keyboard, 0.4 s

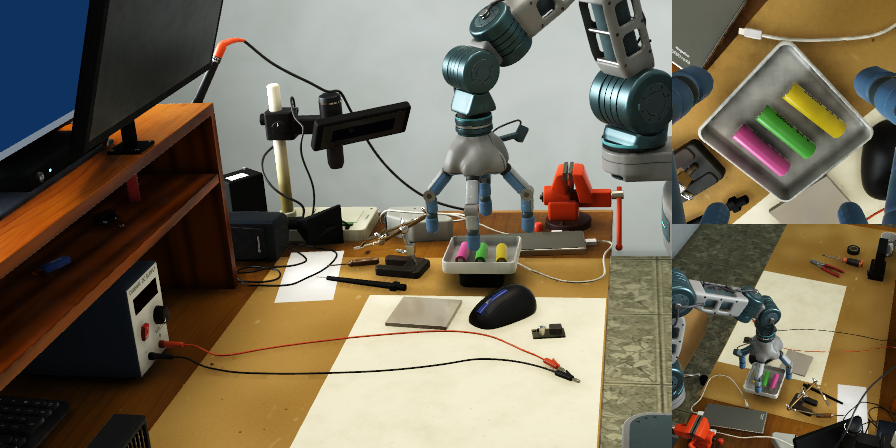R 176 660 1745, 0 100 0, -24 0 -97, 138, tips 0 -79 157, 78 0 157, 0 78 157, -79 0 157. Camera 760, -3 34 94, 100 10 0

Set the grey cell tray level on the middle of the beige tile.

> d1 f6 x2 thumb 0 1 0 ring 2 0 0
